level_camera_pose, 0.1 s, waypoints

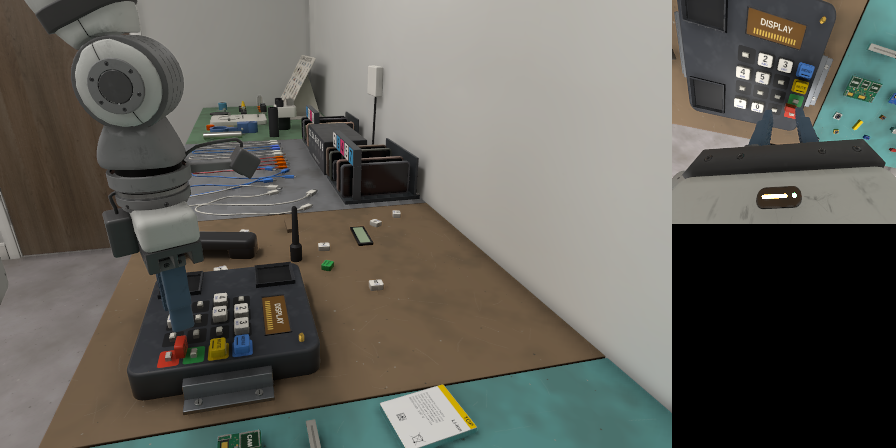R -166 255 368, 1 100 1, 53 0 -85, 32. Base. Camera 339, 0 40 92, 100 0 0
R459564342501600501553500415032 B500500500

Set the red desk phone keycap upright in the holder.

R459566339500600500516500401032 B499500500
